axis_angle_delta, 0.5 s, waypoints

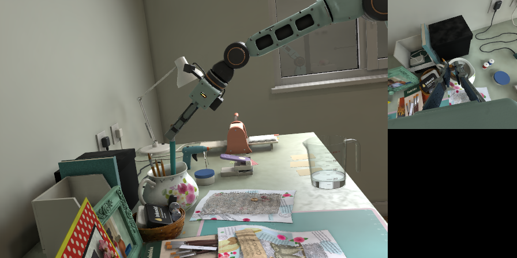R 809 -56 245, 72 -9 -68, -7 -100 6, 14. Camera 583 930 450, 16 -97 -20, -98 -14 -13

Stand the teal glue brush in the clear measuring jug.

position: -2.0 -1.5 9.5; rotation: -0.04 -0.08 -1.00 8.7; gripper: 0.0
